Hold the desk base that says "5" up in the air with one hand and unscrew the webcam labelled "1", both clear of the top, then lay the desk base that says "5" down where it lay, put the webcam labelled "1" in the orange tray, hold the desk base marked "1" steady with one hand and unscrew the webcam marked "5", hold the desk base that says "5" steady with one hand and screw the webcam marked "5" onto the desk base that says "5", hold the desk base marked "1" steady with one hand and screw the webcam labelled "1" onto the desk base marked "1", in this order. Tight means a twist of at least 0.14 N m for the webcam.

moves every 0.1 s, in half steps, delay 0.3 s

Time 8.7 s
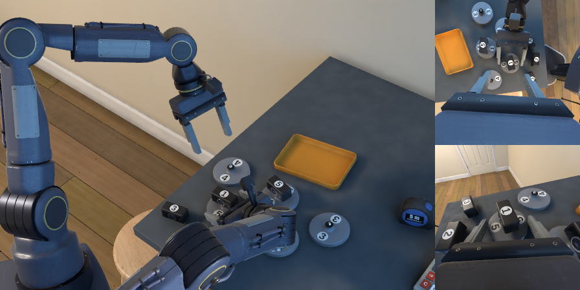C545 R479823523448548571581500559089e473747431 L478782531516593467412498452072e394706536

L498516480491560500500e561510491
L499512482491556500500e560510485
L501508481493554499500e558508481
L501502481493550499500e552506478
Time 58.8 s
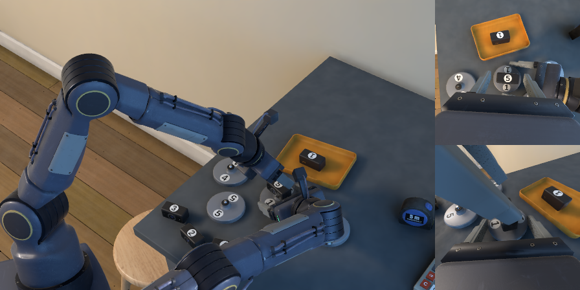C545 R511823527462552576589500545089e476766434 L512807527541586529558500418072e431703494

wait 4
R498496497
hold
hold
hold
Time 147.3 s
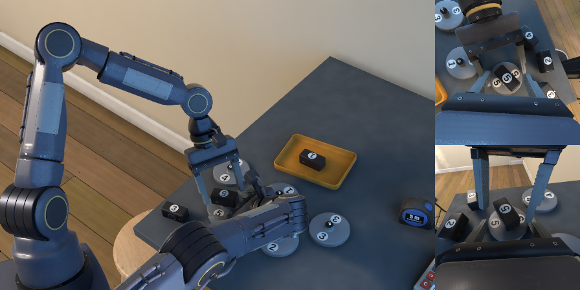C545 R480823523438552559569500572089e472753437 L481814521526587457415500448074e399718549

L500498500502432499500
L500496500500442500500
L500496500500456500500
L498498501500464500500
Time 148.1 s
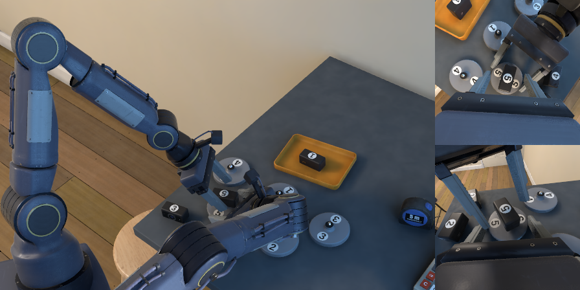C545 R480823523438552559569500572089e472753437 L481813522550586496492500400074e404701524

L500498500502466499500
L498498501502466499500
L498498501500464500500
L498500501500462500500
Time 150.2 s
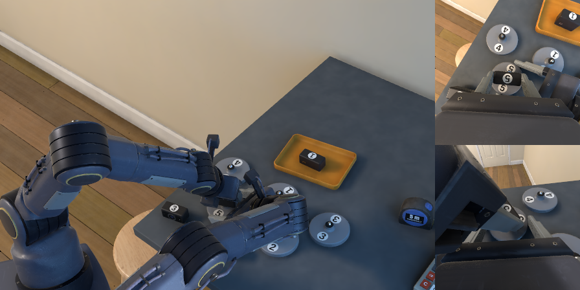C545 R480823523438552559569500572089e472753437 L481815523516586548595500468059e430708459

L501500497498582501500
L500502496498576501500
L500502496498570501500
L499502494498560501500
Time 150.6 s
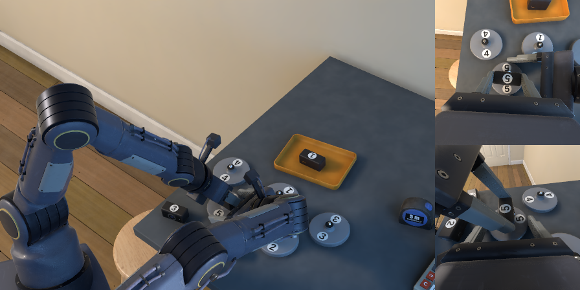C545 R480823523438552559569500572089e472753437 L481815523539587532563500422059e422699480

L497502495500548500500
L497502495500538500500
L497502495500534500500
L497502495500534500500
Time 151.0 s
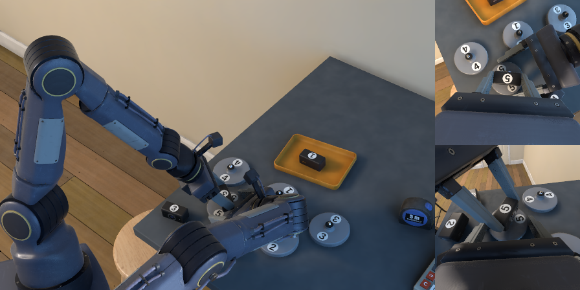C545 R480823523438552559569500572089e472753437 L481815523549586512523500403059e413697506

L497502495500534500500
L497502495500534500500e475526569
L497502495501536502500
L497502495501536502500e481528552
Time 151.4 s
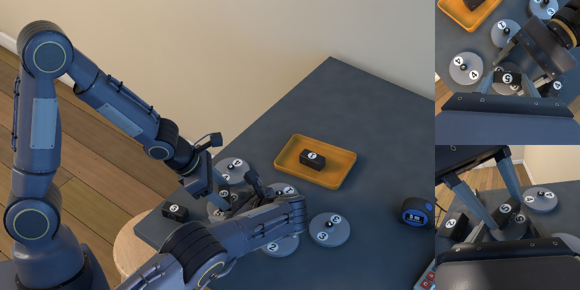C545 R480823523438552559569500572089e472753437 L482815522550586499498500400059e405701524

L497502495500536500500e486528545
L497502495500546500500
L496502493501566502500e488548564
L496502493498582501500e495562569
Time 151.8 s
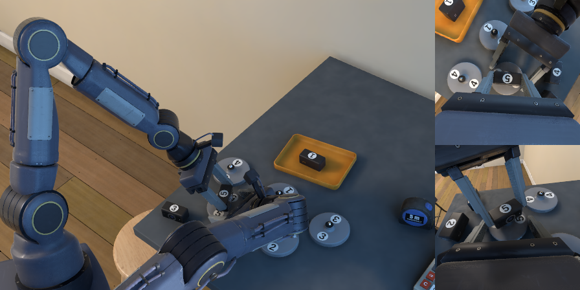C545 R480823523438553559569500572089e472753437 L481815522548586486472500404059e400706535

L496502493498586501500e508566564
L495502491500586500500e521566555
L495502491500586500500
L495502491500586500500
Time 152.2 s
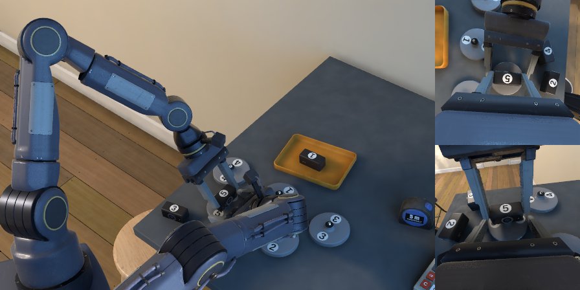C545 R480823523438552559569500572089e472753437 L481815522533587463425500433059e398718548

L494502494500586500500
L494502494498578501500
L494502494498560501500
L494502494500544500500
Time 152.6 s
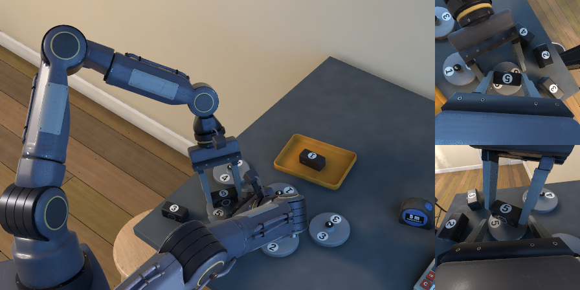C545 R480823523438552559569500572089e472753437 L480815521505587451400500491059e407730556

L494502494500534500500
L497502495498524501500
L497502495
hold
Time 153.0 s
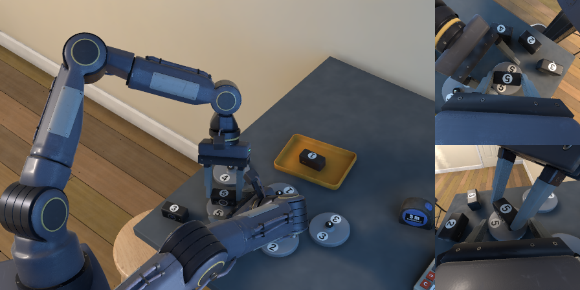C545 R480823523438552559569500572089e472753436 L480815521487587452404501526059e414735557

hold
R499498498502498499515 L497502495501502502513
hold
hold
hold
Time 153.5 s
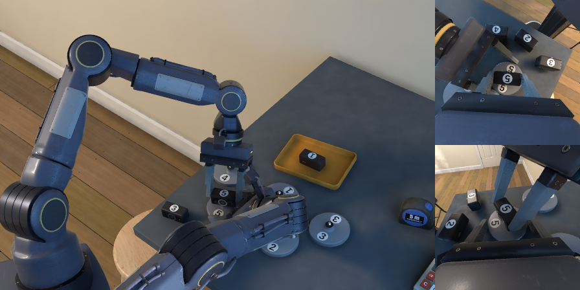C545 R480823523438552559569500572089e472753436 L480815521485587453405500531059e416736557

hold
L497500495500500500500
R498498497500500500500 L498490497
L499470498
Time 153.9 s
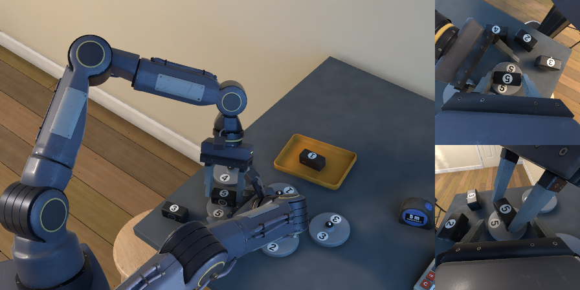C545 R480823523438552559569500572104e472753437 L480815521484587453405500531072e416737557

L505454502500496500500
L521446509500486500500
L539454520500476500500
L554476527500468500500
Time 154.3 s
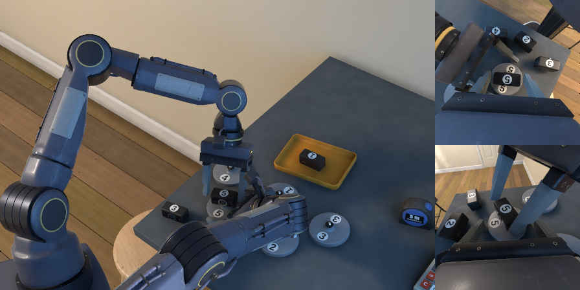C545 R480823523438552559569500573104e472753437 L480811521485587453405500531072e415734556

L563500531500464500500
L567508534500462500500
R499490498 L568510535500462500500
R498472497 L566510536502462499500
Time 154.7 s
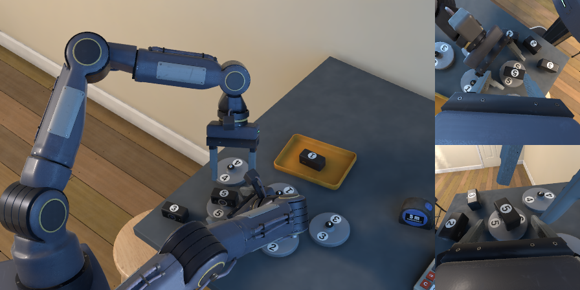C545 R480823523438552559569500573104e472753437 L490804526494587450401500512072e418734554

R501452497 L566508536502462499500e530530499
R509434500500504500500 L566508536502460499500
R531434501500510500500 L566510536502462499500
R564444503500518500500 L566510536502462499500
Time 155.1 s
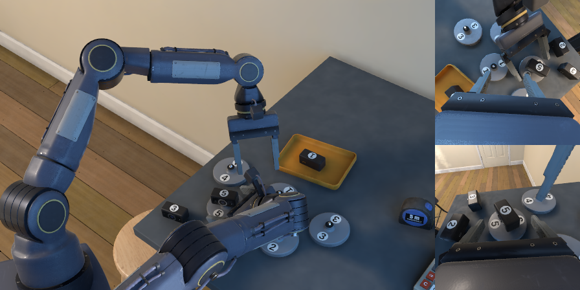C545 R480820523438552559569500572104e471749436 L504807535508587451401499484072e424740554

R588464506500524500500 L566510536501462497500
R592484505500526500500 L563508535501464497500
R583500504500524500500 L554506531500468500500
R572504506502520499500 L543504524500474500500
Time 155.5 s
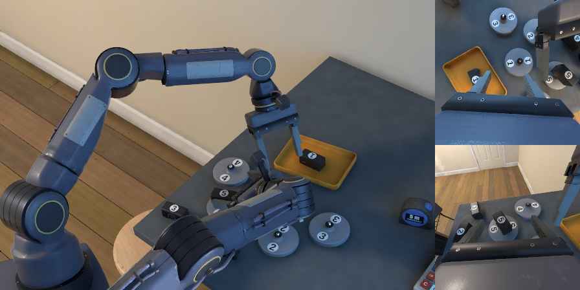C545 R490807524444552565576500565104e472748434 L519809543521587455410500456072e432746552

R559512503502516499500 L533504518502480499500
R537522500500512500500 L523502512502486499500
R518526499 L514500508502474499500
R506522499502504499500 L506498503502446499500
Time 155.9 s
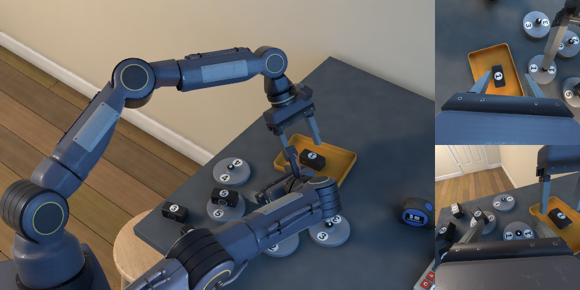C545 R508807525456552573585500552104e475759434 L530811550531587460422499438072e438750549

R498514497 L501496502502424499500
R495502496 L497496502500416500500
L498498501500416500500
L498498501502416499500
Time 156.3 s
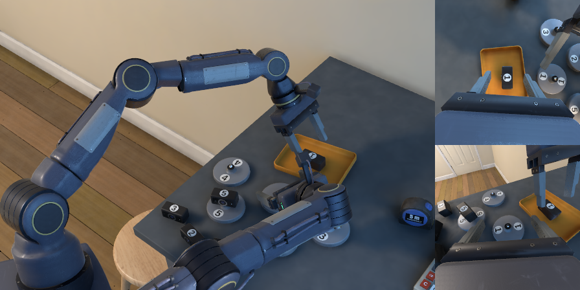C545 R512813526459552575588500548104e476763434 L534811552541587472444500417072e433742549

L498496501502416499500
L498496501500414500500
L497496502500414500500e548468409
L497496502502414499500
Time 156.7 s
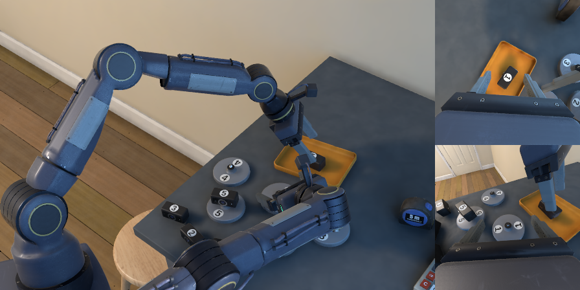C545 R512813526459552575588500548104e476763434 L534812552549587502503501400072e434726537

L497496502502424499500
L497496499502440499500
L496498500500458500500
hold
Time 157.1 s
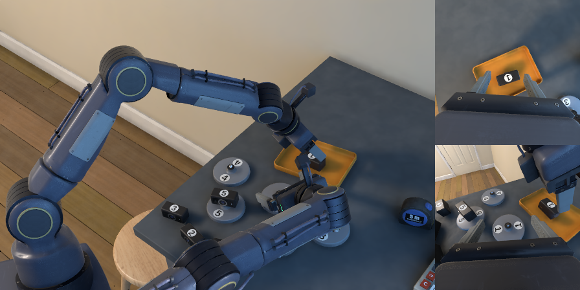C545 R512813526459552575588500548104e476763434 L533811553539587531561500421072e444722518

hold
hold
hold
hold
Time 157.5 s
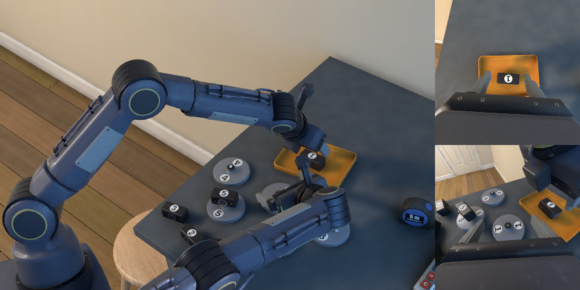C545 R512813526459552575588500548104e476763434 L533811553531587539579500438072e448723513

hold
L500498496
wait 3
L500512496
L502526492
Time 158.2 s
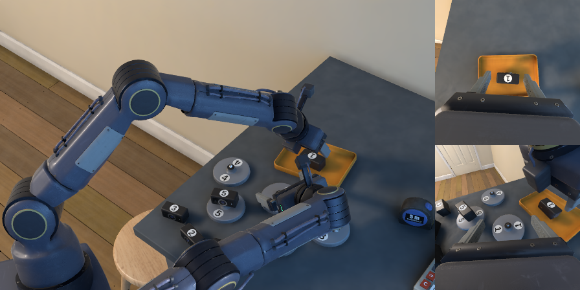C545 R512813526459552575588500548104e476763434 L533811553531587539578500438072e448723513

L502534492
L500528496502498499500
L497522499
L498514497500500500500
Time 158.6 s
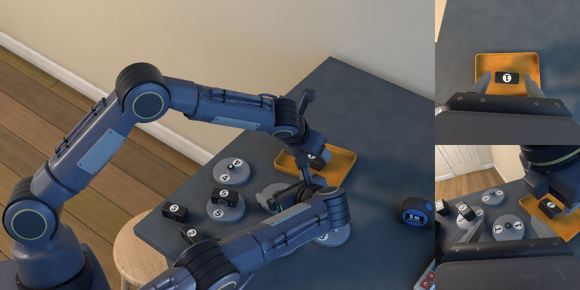C545 R512813526459552575588500548104e476763434 L534816552531587539578500438072e450725512

L499506498
hold
hold
L498498497500500500475
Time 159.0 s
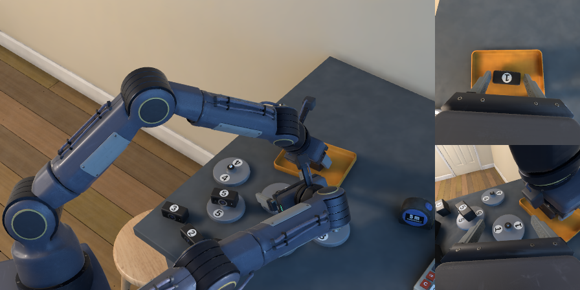C545 R512813526459552575588500548104e476763434 L534820552531587540579500439072e451727512

hold
hold
hold
hold
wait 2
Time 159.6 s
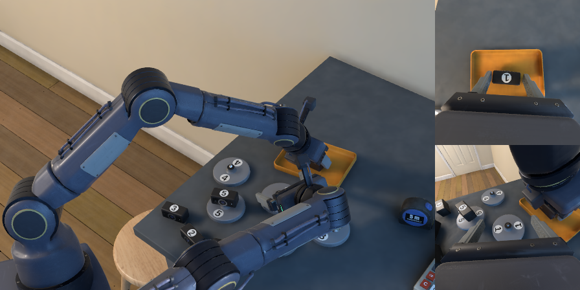C545 R512813526459552575588500548104e476763434 L534820552530587539579500439060e452727512

hold
R495514498 L496480497
R493530499 L493464492
R493538499 L480460477500502500500
R495536498 L463462459
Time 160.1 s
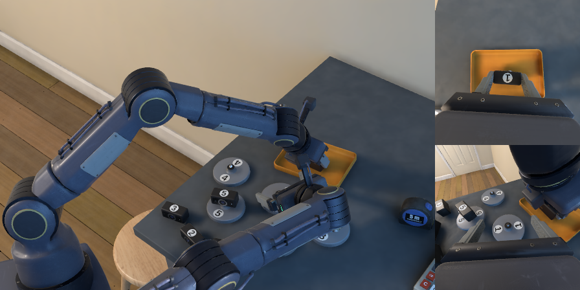C545 R512814526459552575588500548104e476764434 L534819552530587539579500439059e451726512

R496526497 L450464443500502500500
R498516497500500500469 L443464436500504500500
R498506497 L444468437500504500500
L447470443500504500500
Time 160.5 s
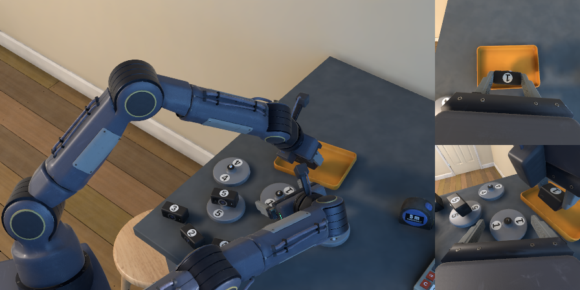C545 R511822526459552575588500548104e476769435 L527811544531587539578500437059e444717508

L454474450
L462478457501502502500
L472492467
L480502477500502500500
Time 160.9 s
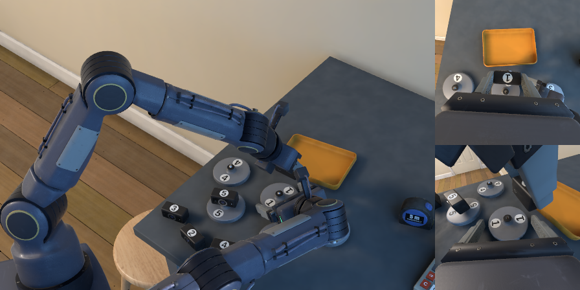C545 R511823526459552575588500548092e476770435 L516805532533586538576499435059e434707501

L490510490
L495512496500496500500
L498508497500480500500
L498500497500466500500
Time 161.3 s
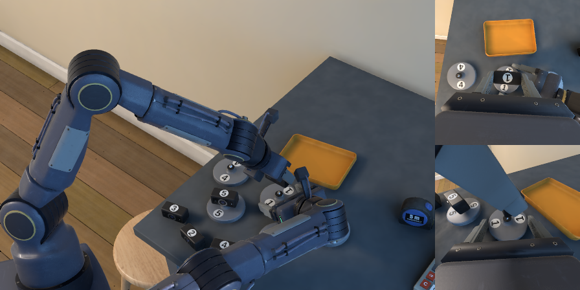C545 R511823526459552575588500548089e476770435 L512805527533587538575500434059e432704499

L497496499502474499500e515510487
L497498499
hold
hold
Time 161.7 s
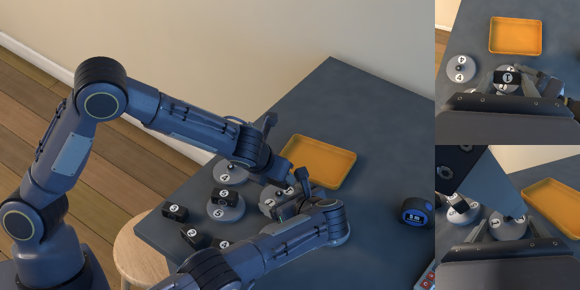C545 R511823526459552575588500548089e476770435 L512807527526587543585500448059e435706495

hold
L498508497
L498520497
L498524497
L496522497
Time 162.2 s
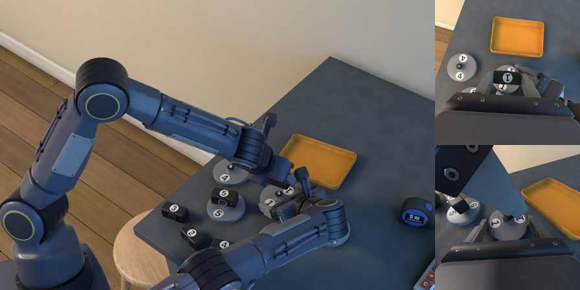C545 R511823526459552575588500548089e476770435 L512807527526586543586500448059e436707495

L496518497
L498514497
L499510498
L499506498500506500500
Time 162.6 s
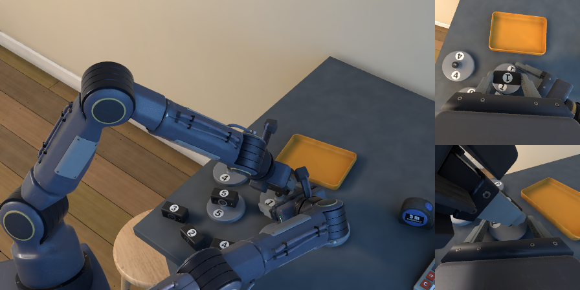C545 R511823526459552575588500548089e476770435 L512812527526586543586500448059e438709494

L497502499501536502500
L499502498500570500500
L499502498498586501500
L499504498498588501500
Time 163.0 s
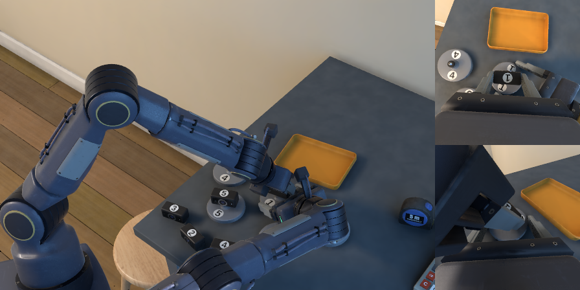C545 R511823526459552575588500548089e476770435 L512814527528586542583500444059e438708496

L498504497498580501500
L498504497498574501500
L498504497501572502500
L498504497501574502500
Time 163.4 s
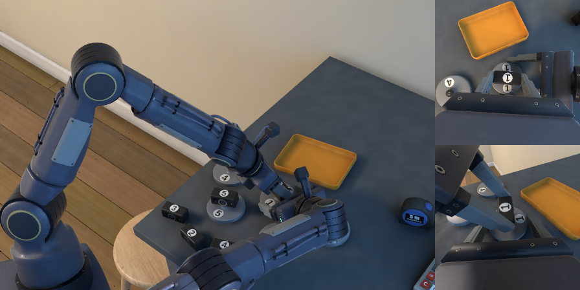C545 R511823526459552575588500548089e476770435 L512814526547586517535500406059e428708517

L498504497498576501500
L498504497500582500500
L498504497500584500500
L500504496500588500500
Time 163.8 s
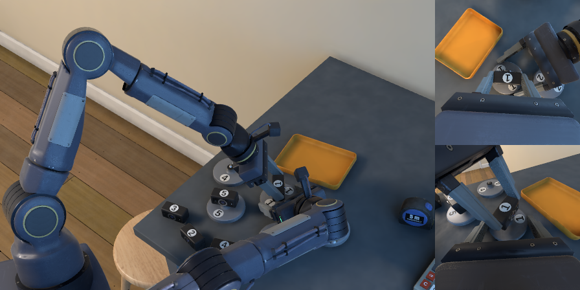C545 R511823526459552575588500548089e476770435 L512814526549586491481500402059e419719542

L499504494500590500500
R498498497 L497504495500590500500
L497504495500588500500e560580505
L497504495500590500500
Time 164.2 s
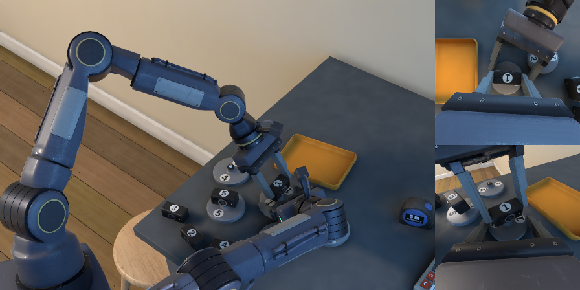C545 R511823526459552575588500548089e476770435 L512814526534586463426500432059e420738556

L498504497500588500500
L497504495501588502500
L496504497501584502500
L496504497500566500500
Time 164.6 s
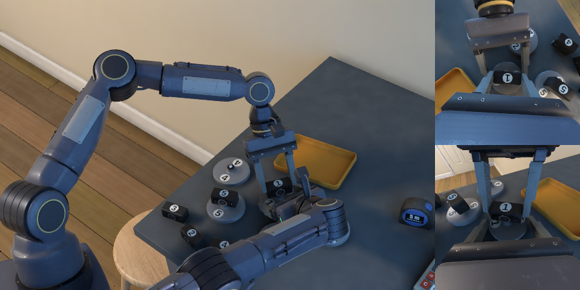C545 R511823526459552575588500548089e476770435 L511814526505586450400501491059e433752554

R496498497 L496502497500548500500
L498496497501524502500
L498492497501508502500
hold
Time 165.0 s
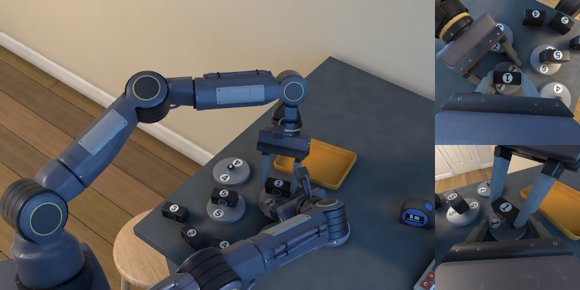C545 R511823526459552575588500548089e476770435 L511814525478586455411501546059e447757543

hold
hold
R496500497 L498496497
L498500497500500500515
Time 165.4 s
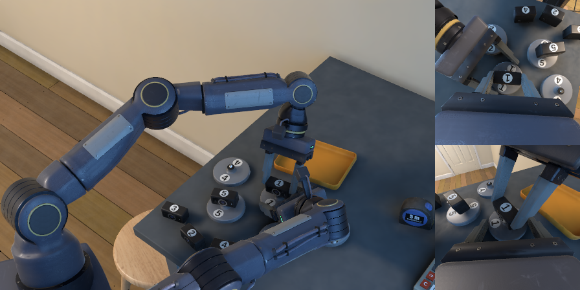C545 R511823526459552575588500548089e476770435 L511814525474587457414500552059e448758542

hold
hold
hold
hold
hold
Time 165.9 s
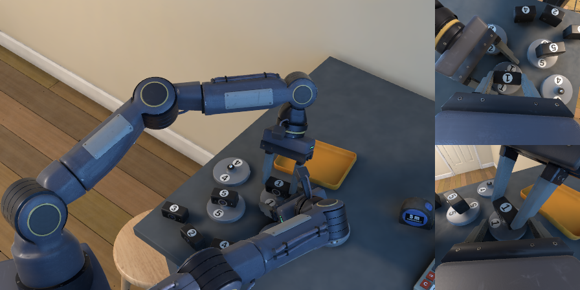C545 R511823526459552575588500548089e476770435 L511814525474587457414500552068e448758542

L496498497500494500500
L498496497500464500500
L501494497500430500500e438480553
L502492499499414498500
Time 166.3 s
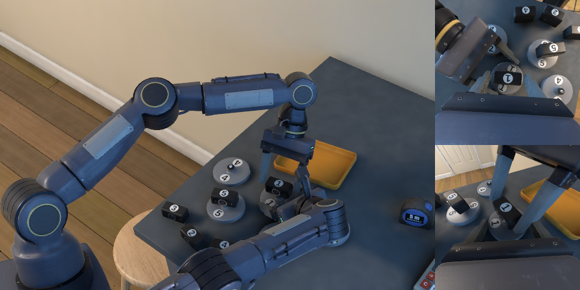C545 R511823526459552575588500548089e476770435 L511814525474587457414500550074e448757542

L501492497499412498500
L501490497500410500500
L502492499500410500500e428446522
L502494499502412499500e439444509
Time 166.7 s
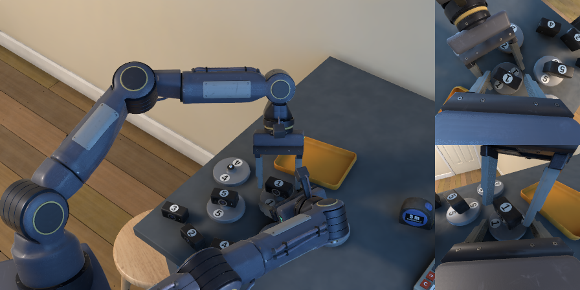C545 R511823526459552575588500548089e476770435 L512813525502587450400500496074e433750554

L502496499502412499500
L502496499499412498500
L500496500499412498500
L499498503500412500500
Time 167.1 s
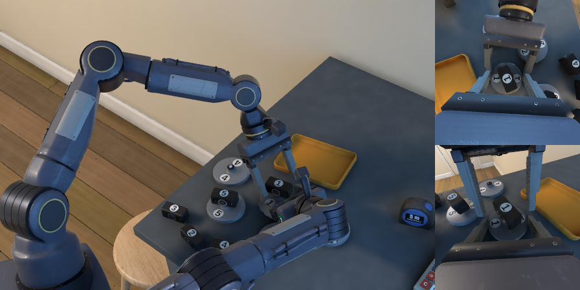C545 R511823526459552575588500548089e476770435 L512812525533587463425500434074e419737555

L501498502500416500500
L499498503500420500500
L498498501500422500500
L497498502502420499500
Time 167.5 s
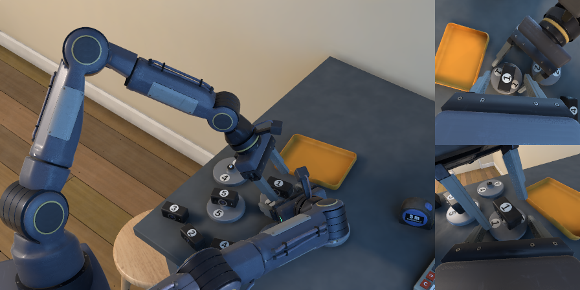C545 R511823526459552575588500548089e476770435 L513813526549587490479500402074e419718541

L497500504502418499500
L497500504502416499500
L497502504501416502500e551504412
L497502502500420500500
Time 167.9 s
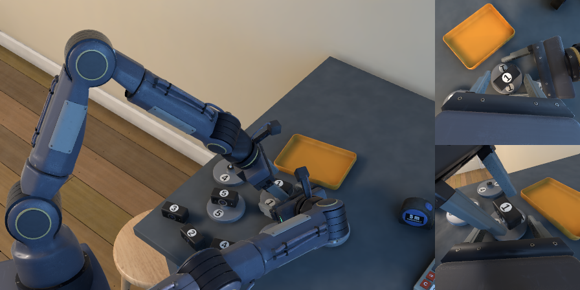C545 R511823526459552575588500548089e476770435 L513813526547587518537499407074e429707516

L496504500502436499500
L495502498503458501473
L496500497501480502500
hold
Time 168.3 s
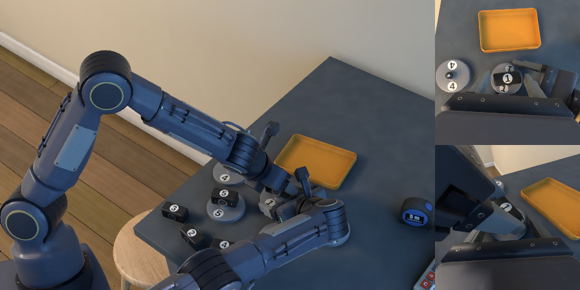C545 R511823526459552575588500548089e476770435 L512814527530587540581499441074e438709500

hold
hold
hold
hold
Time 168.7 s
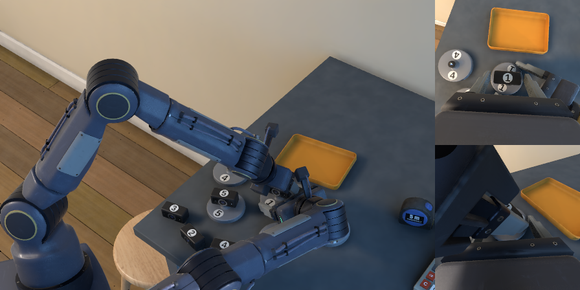C545 R511823526459552575588500548089e476770435 L512814527525587543586500448062e439710498

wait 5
L498500501
hold
hold
L498500501500536500500
L500500500500574500500
L499500498500586500500
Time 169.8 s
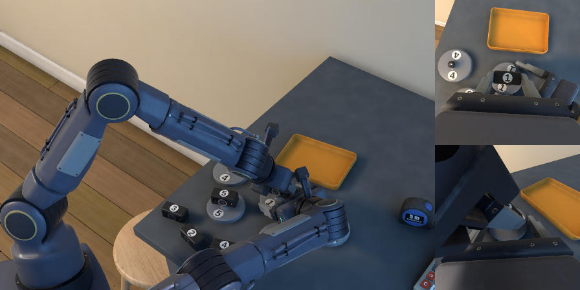C545 R511823526459552575588500548089e476770435 L512814527526587543585500448059e439710498

L499502498498588501500
L498502497498584501500
L498504497500578500500
L498504497500574500500
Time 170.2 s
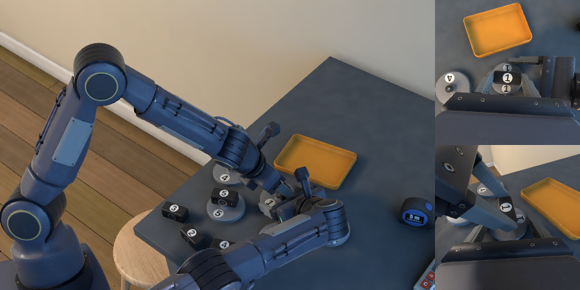C545 R511823526459552575588500548089e476770435 L513814527545587521542500409059e430707514

L498504497500576500500
L498504497500578500500
L498502497498584501500
L498502497500588500500
